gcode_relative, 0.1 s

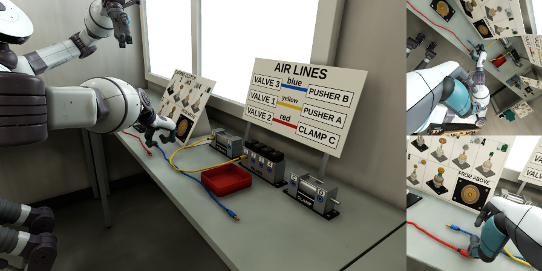R 619 -262 894, -1 32 -95, 100 4 0, 12, tips 24 35 133, 26 81 135, 9 54 93. L 560 -139 1321, -19 -98 3, 1 3 100, 25, tips 21 -35 153, 30 -81 155, 6 -81 155. Camera 279 -1184 1320, 47 80 -37, 86 -50 0

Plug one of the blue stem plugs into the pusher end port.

T1 G91 G1 X2.8 Y10.0 Z-4.0 A0.0 B0.0 C0.0 S12.7
